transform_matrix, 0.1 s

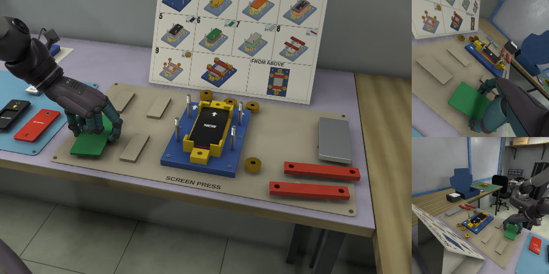R 410 272 16, 1 -1 -100, 61 -79 1, 60, tips 15 9 125, 24 84 125, 7 84 126, -10 40 66, -21 39 59. Camera 105 -317 503, 58 53 -62, 68 -73 2
matrix: 0.795 0.606 0.011 0.410 0.607 -0.795 -0.008 0.272 0.004 0.013 -1.000 0.016; gripper: 0.060; thumb: 0.015 0.009 0.125; index: 0.024 0.084 0.125; middle: 0.007 0.084 0.126; ring: -0.010 0.040 0.066; little: -0.021 0.039 0.059

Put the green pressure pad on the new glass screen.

matrix: 0.795 0.607 0.011 0.410 0.607 -0.795 -0.008 0.272 0.004 0.013 -1.000 0.016; gripper: 0.044; thumb: 0.015 0.017 0.124; index: 0.023 0.079 0.125; middle: 0.006 0.082 0.124; ring: -0.010 0.040 0.063; little: -0.021 0.039 0.057
